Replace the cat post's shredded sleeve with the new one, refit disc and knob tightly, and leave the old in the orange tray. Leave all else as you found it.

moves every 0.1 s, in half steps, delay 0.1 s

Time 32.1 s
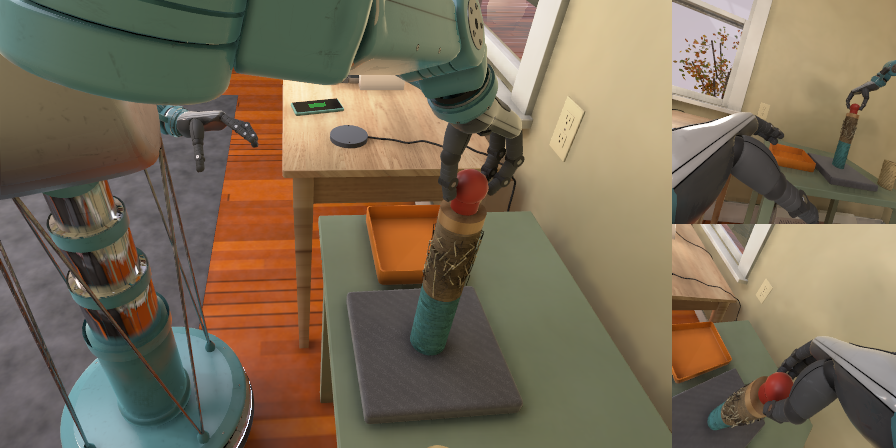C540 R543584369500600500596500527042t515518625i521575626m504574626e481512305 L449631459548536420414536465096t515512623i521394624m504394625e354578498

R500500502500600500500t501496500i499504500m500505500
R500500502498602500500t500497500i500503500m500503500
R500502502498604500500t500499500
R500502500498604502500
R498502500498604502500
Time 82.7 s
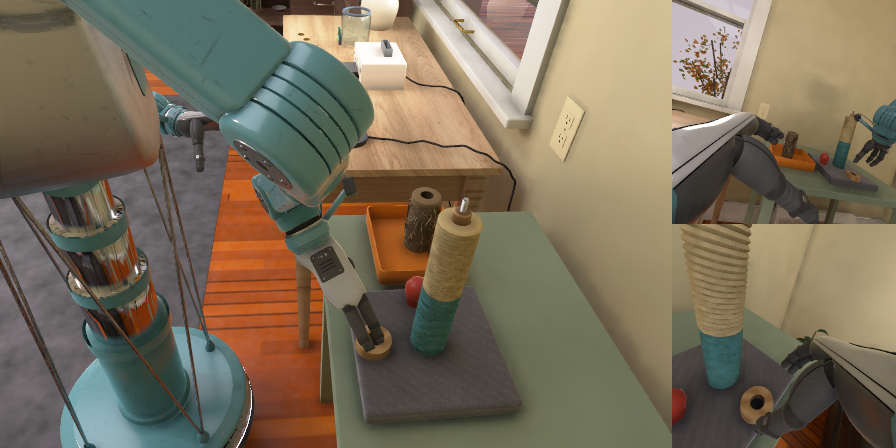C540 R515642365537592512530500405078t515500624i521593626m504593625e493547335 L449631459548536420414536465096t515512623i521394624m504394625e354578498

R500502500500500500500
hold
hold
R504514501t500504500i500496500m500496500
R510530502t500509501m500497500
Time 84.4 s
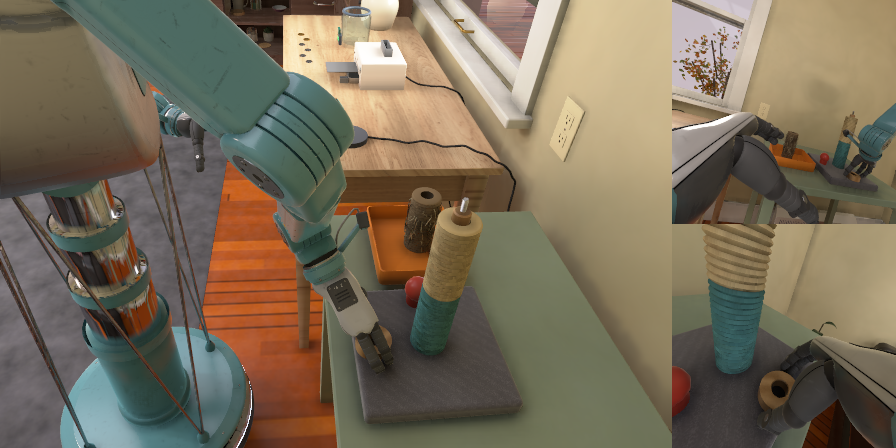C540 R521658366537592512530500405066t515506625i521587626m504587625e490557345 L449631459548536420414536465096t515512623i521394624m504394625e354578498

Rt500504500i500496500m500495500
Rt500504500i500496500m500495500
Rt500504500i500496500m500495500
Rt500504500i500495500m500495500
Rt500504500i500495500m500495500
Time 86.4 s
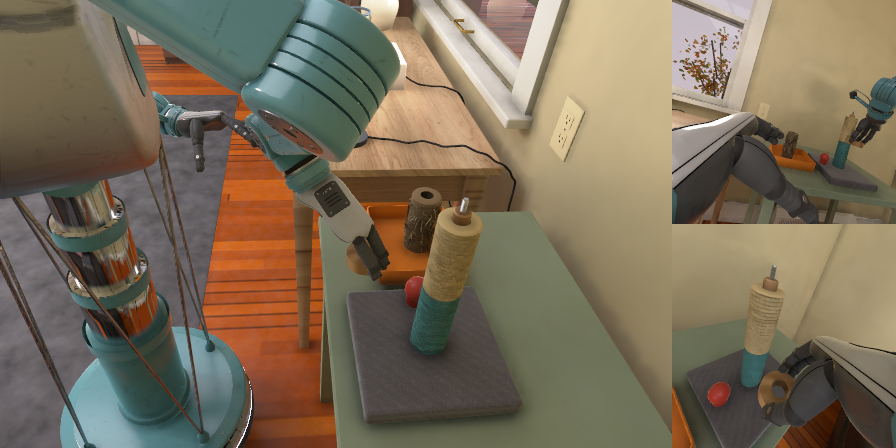C540 R514614382534592519550500413048t515514625i522577625m504578625e498537336 L449631459548536420414536465096t515512623i521394624m504394625e354578498

R500400529500482500500e511448486
R520402514500480500500e504440470
R542410494500480500500e490436447
R560422475500482500500
R571434461500482500500
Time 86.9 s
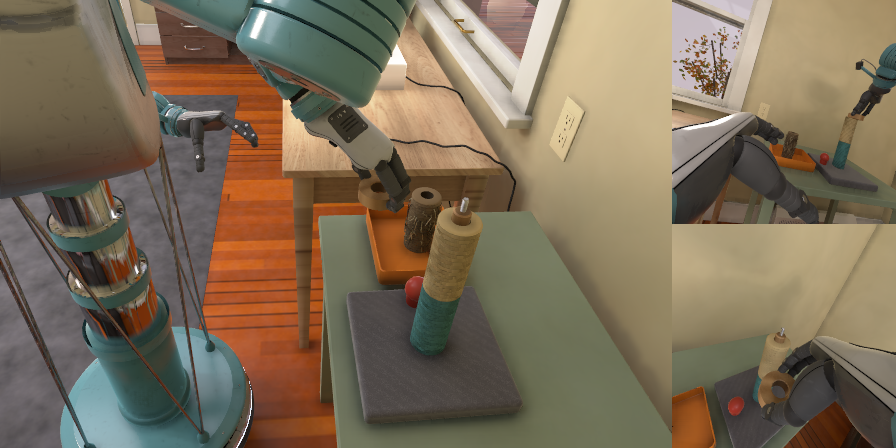C540 R522592382531592525563500422048t515514625i522577625m504578625e497522325 L449631459548536420414536465096t515512623i521394624m504394625e354578498

R576442454500482500500
R577446452500484500500
R568454456500486500500
R556468464500488498500
R540490475500492498500
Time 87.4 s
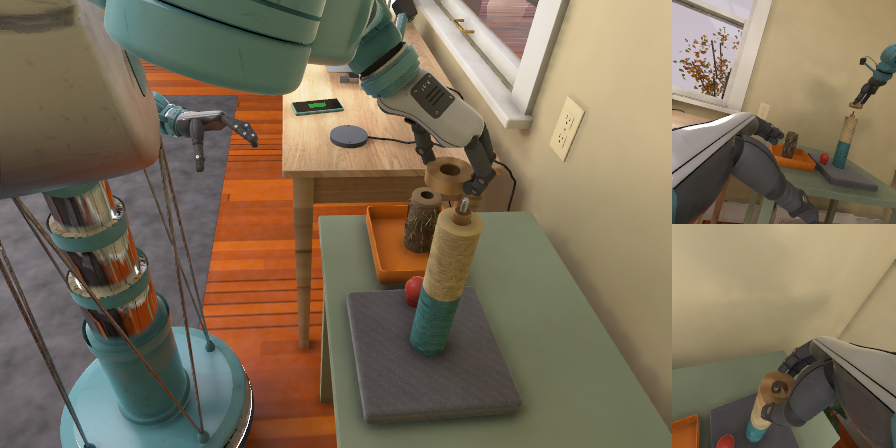C540 R540579371526592529573500432048t515514625i522577625m504578625e485514309 L449631459548536420414536465096t515512623i521394624m504394625e354578498

R521514486
R507522495500498500500
R502514500
hold
hold
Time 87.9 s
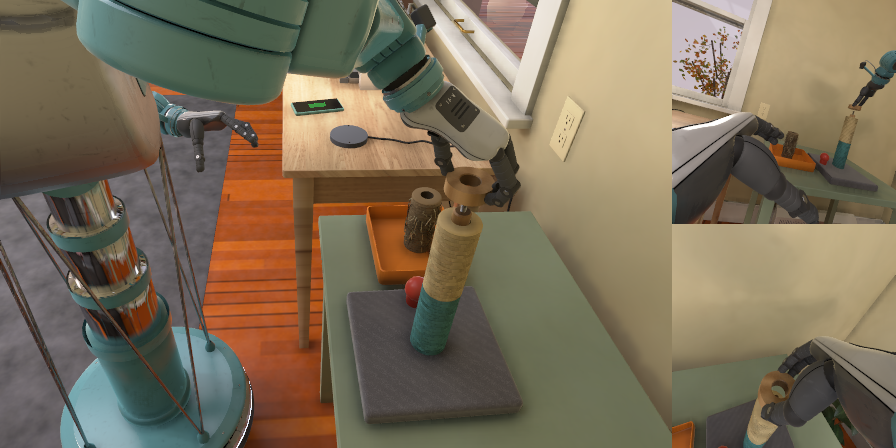C540 R543582369526592529575500434048t515514625i522577625m504578625e485515309 L449631459548536420414536465096t515512623i521394624m504394625e354578498

hold
R500508498
R500518498
R500526498
R500526500
R498528500
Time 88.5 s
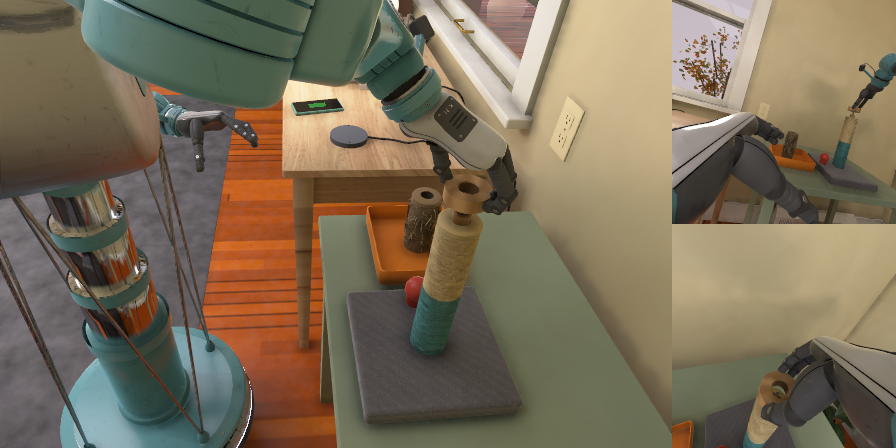C540 R543587369526592529575500434048t515514625i522577625m504578625e486516310 L449631459548536420414536465096t515512623i521394624m504394625e354578498

R500528500
R500524500
R500520500
R500512500
hold
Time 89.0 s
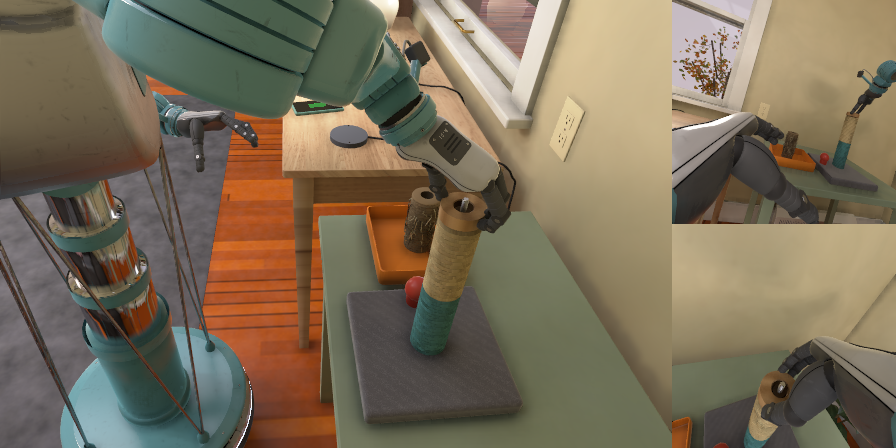C540 R543593369526592529575500434048t515514625i522577625m504578625e487518311 L449631459548536420414536465096t515512623i521394624m504394625e354578498

hold
R500500500500498500500t503530493i499481496m500489498
Rt501510499i499493499m500496499
R500500500500498500500t500499500i500501500m500501500
R500498500t500499500i500501500m500501500
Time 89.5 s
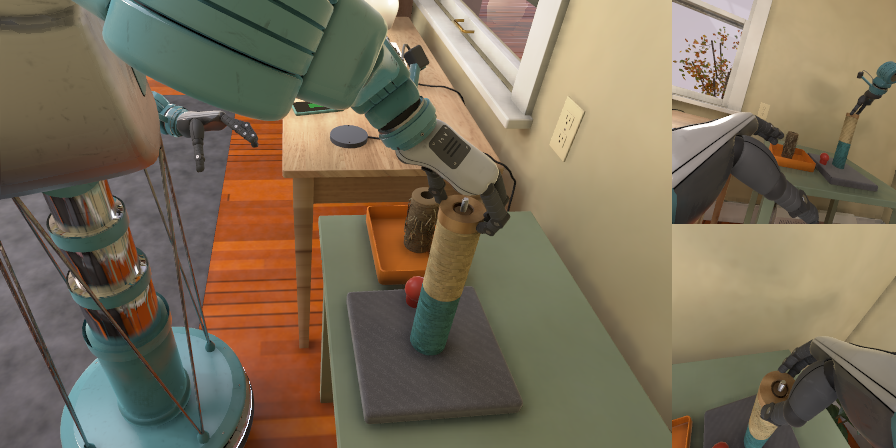C540 R543593369526592530576500435052t516512625i521578625m504579625e487518311 L449631459548536420414536465096t515512623i521394624m504394625e354578498

Rt500499500i500502500m500502500
R498494498t500499500i500502500m500502500
R495484495500502500500t500495500i500505500m500506500
R493472493t500493500i500508500m500508500
R497462504498500502500t500496500i500506500m500505500
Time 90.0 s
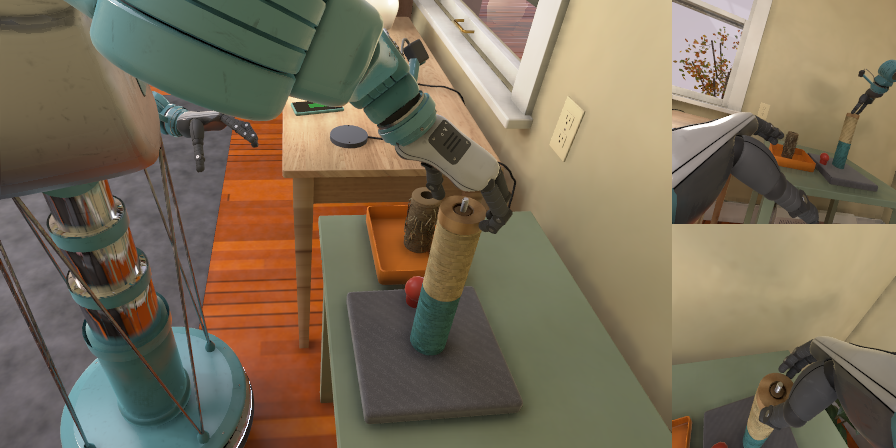C540 R542588368526592529575500434065t516506625i522585626m504586625e485517309 L449631459548536420414536465096t515512623i521394624m504394625e354578498

R509460518495498503500i500503500m500501500
R530474547495494505500t500501500e537486538
R547490570493490507500
R557496585491490506500
R556502588490490508500
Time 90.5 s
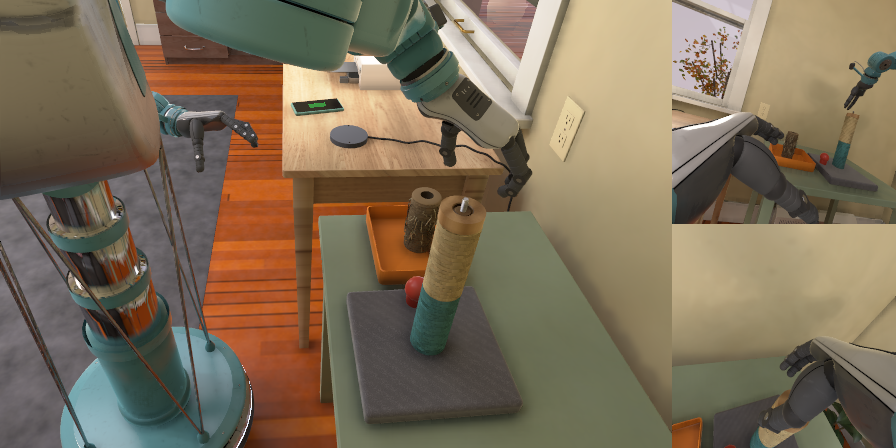C540 R551584382520595525579500439065t515507625i522587626m504586625e495514321 L449631459548536420414536465096t515512623i521394624m504394625e354578498

R550518585488486508500
R538538575486484507500
R513566549486484507500
R489586522486486507500
R472596499488488508500
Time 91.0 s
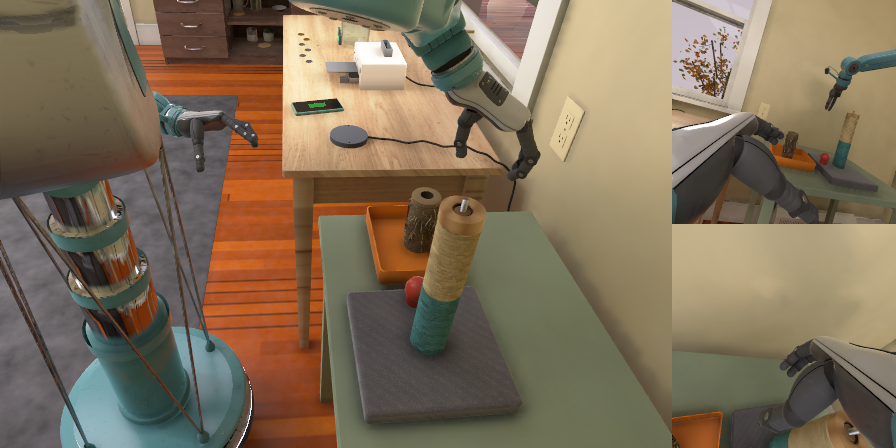C540 R556600398508599514587500451065t515507625i522587626m504586625e505519342 L449631459548536420414536465096t515512623i521394624m504394625e354578498

R464598485489488506500
R461596482489488504500
R461596482489488504500e497538518
R460594484491490504500
R462590484491490504500
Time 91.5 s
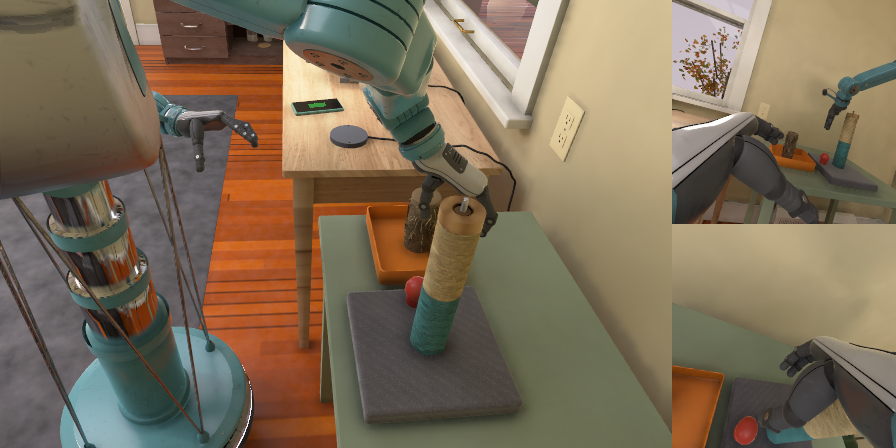C540 R547623393503600505591499459065t515507625i522587626m504586625e504530346 L449631459548536420414536465096t515512623i521394624m504394625e354578498

R468574486491492504500
R478556489493494503500
R487534495496496501500
R493518496498498502500
hold
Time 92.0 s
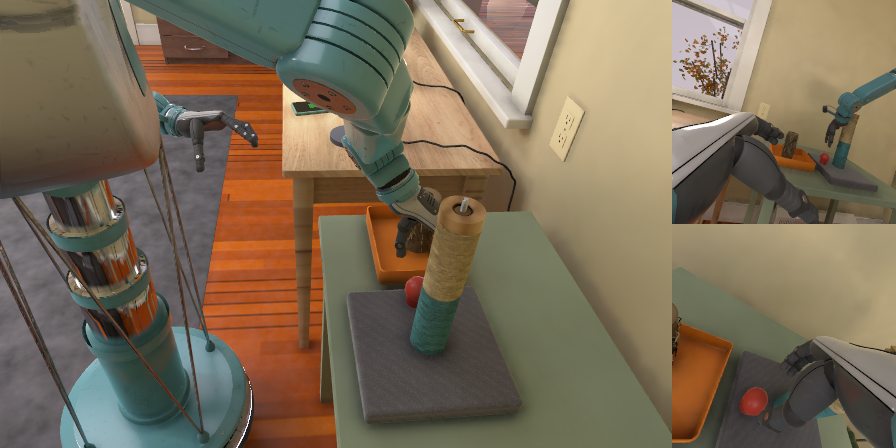C540 R541637391500600500593500464065t515507625i522587626m504586625e502538350 L449631459548536420414536465096t515512623i521394624m504394625e354578498

R498502500
hold
hold
R500514500t500502500i500498500m500497500
R500532500500498500500t500504500i500495500m500495500
R500548500
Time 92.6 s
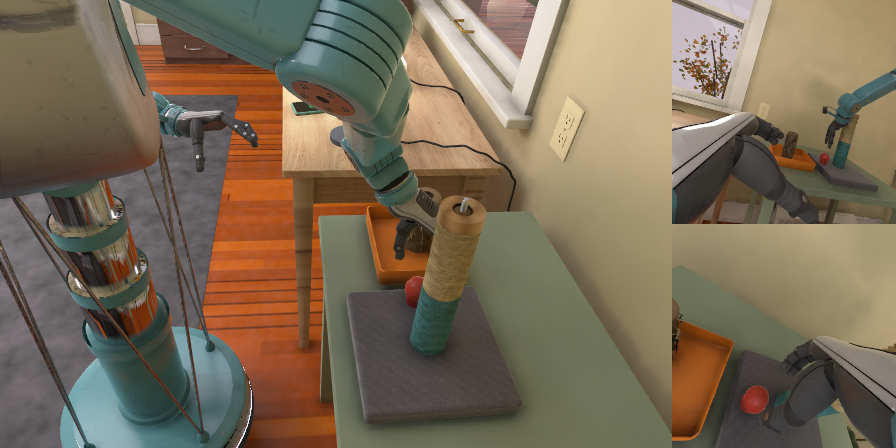C540 R541640390500600500594500465061t516508625i522585626m504584625e501540351 L449631459548536420414536465096t515512623i521394624m504394625e354578498

R502558502t500504500i500496500
R500558500
R500550500t500510499i499493499m500496499
R500532500t499500500i500499500m500499500
R500514502t499500500i500501500
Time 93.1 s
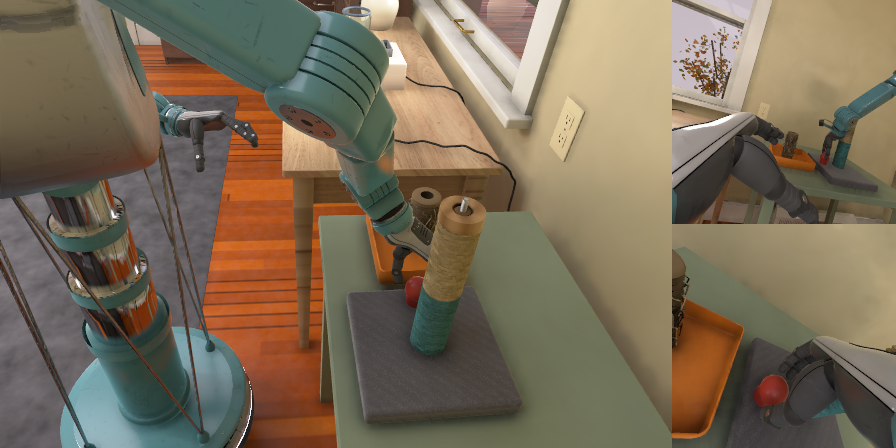C540 R541653391500600500594500465048t516516624i521578625m504579625e498549358 L449631459548536420414536465096t515512623i521394624m504394625e354578498

R500506500
Rt500499500m500501500
hold
hold
Rt500505500i500495500m500495500
hold
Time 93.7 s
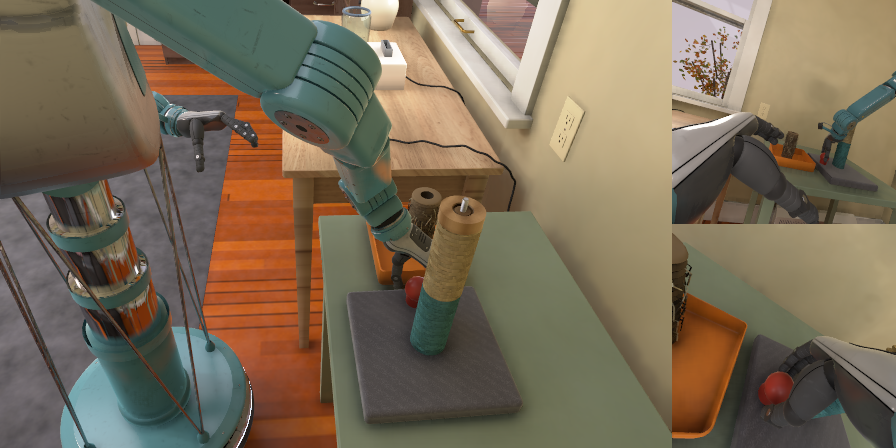C540 R541654391500600500594500465051t515514625i521580625m504580625e497550358 L449631459548536420414536465096t515512623i521394624m504394625e354578498

Rt500505500i500495500m500495500
Rt500505500i500495500m500495500
Rt500504500i500495500m500495500
Rt500500499i500495500m500495500
Rt500501500i500499500m500499500
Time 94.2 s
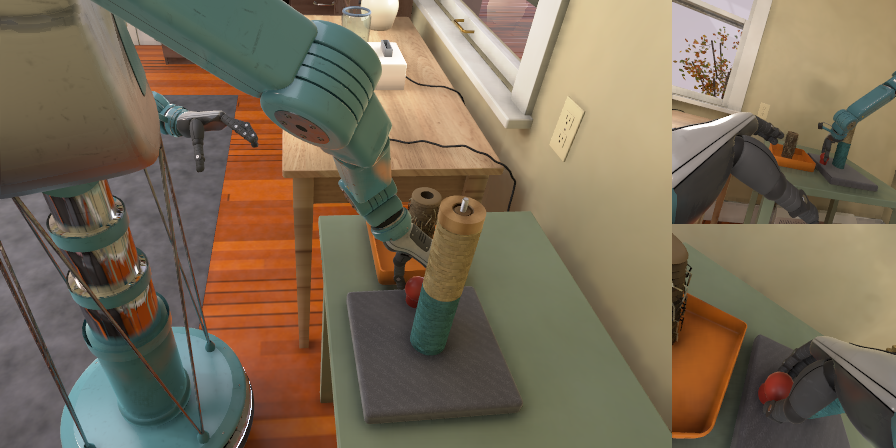C540 R541654391500600500594500465040t515518625i521573626m504572625e497550358 L449631459548536420414536465096t515512623i521394624m504394625e354578498

Rt501515497i499492498m500497499
Rt503530492i499484495m500493497
Rt504539487i499477493m501488496
R500490500i499476493
R500474500i499475493m501487496
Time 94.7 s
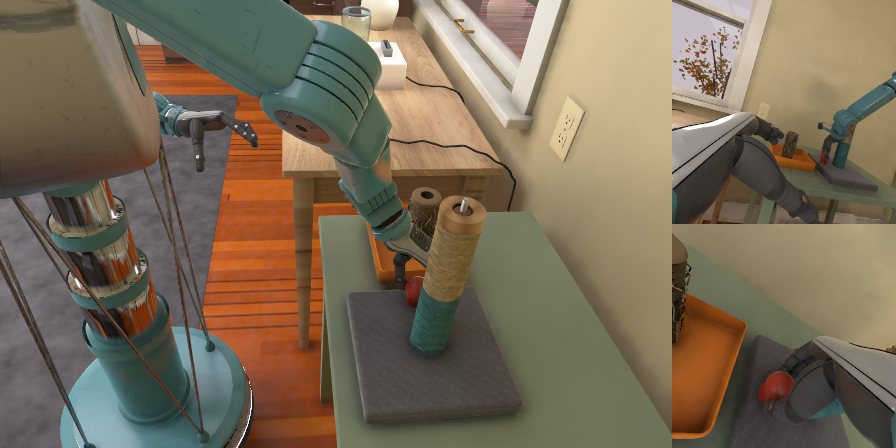C540 R541653391500600500594500465036t515521624i521573625m504572625e498549358 L449631459548536420414536465096t515512623i521394624m504394625e354578498

R498452500500496500500
R494430499500492500500
R492414500500486500500
R487404502500478500500
R485398503500474502500e511426445
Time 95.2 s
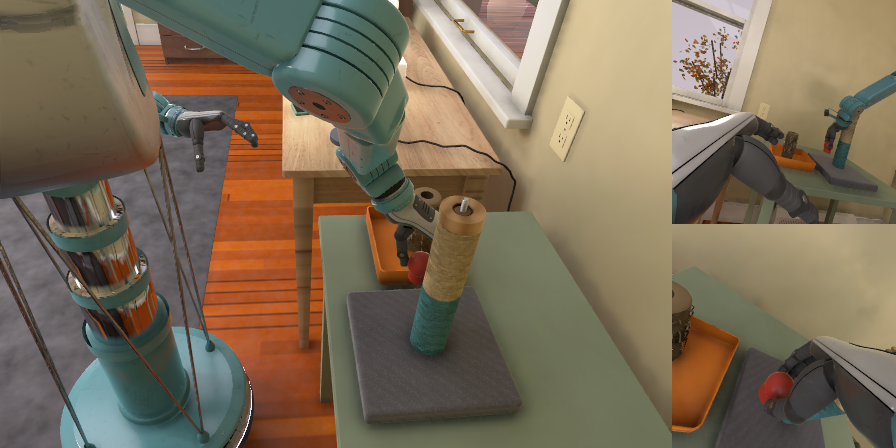C540 R539634391501600500597499475036t515521624i521572625m504571625e502536346 L449631459548536420414536465096t515512623i521394624m504394625e354578498

R485396501500474502500e505426446
R485398501500476502500
R485398501500476500500
R487398504500474500500
R485398503500474502500
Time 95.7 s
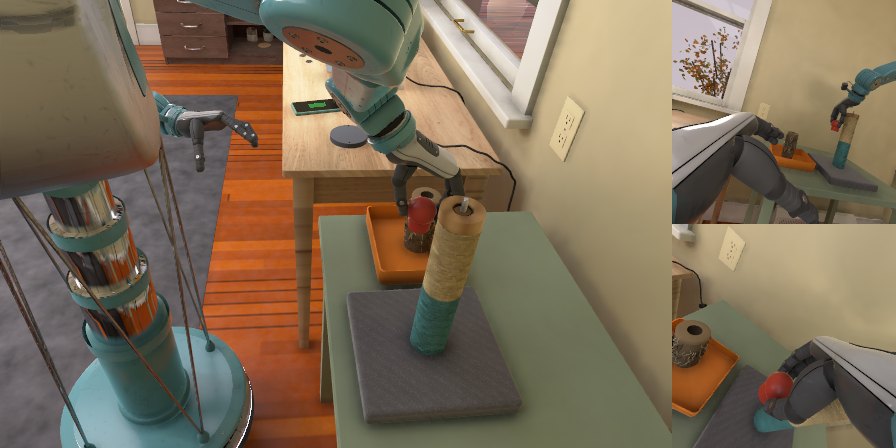C540 R535606391501600500600499499036t515521624i521572625m504571625e500518330 L449631459548536420414536465096t515512623i521394624m504394625e354578498

R487398502500474502500
R488396500500474502500
R494400489500472500500
R504408468500468500500
R519430447500468502500
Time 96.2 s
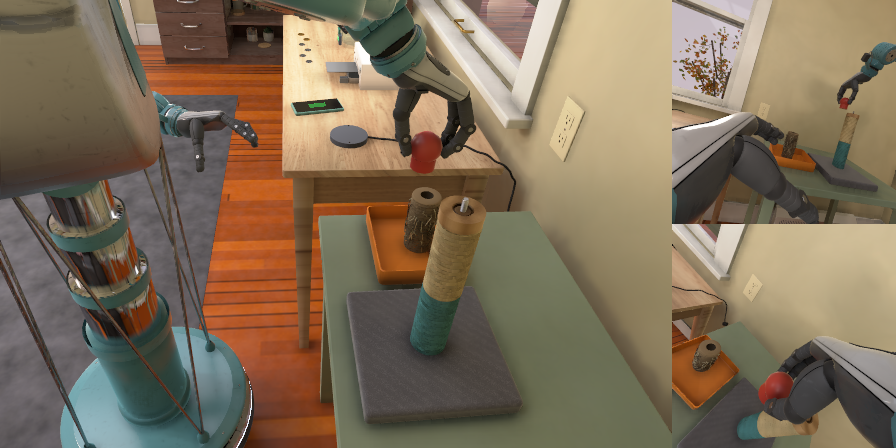C540 R533579389501600500597499525036t515521624i521572625m504571625e490509314 L449631459548536420414536465096t515512623i521394624m504394625e354578498

R535462425500470502500
R543488419500474500500
R539506426500478500500
R529518447500484500500
R514528472
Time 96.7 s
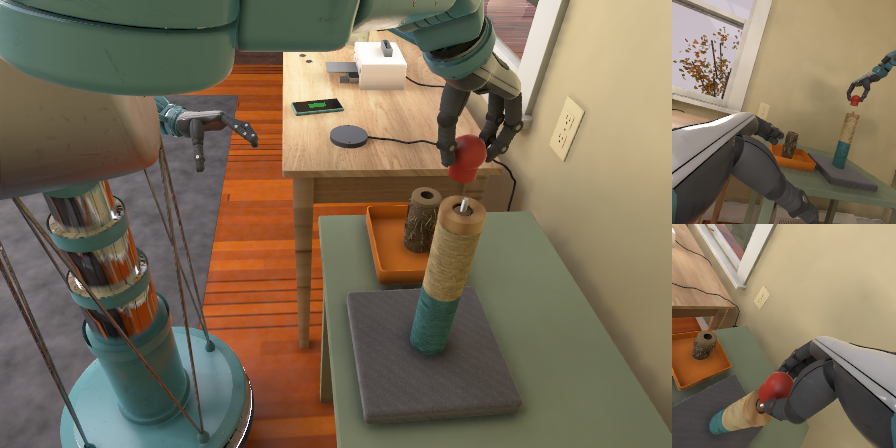C540 R542576370500600501589500546036t515521624i521572625m504571625e477512302 L449631459548536420414536465096t515512623i521394624m504394625e354578498

R504526493
hold
R500502500
R500500500
hold
R500502500
R500506500
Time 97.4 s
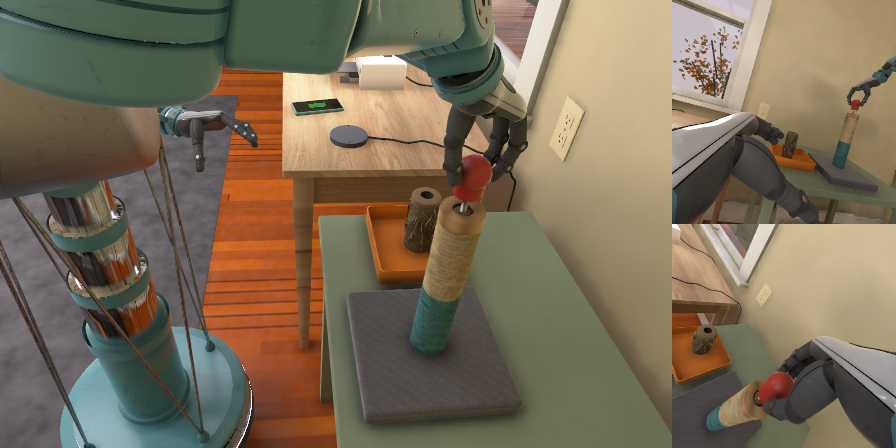C540 R543579369500600500589500546036t515521624i521572625m504571625e477513302 L449631459548536420414536465096t515512623i521394624m504394625e354578498

R502510502
R502512502t502537487
R500512500
R500512498
R500512498
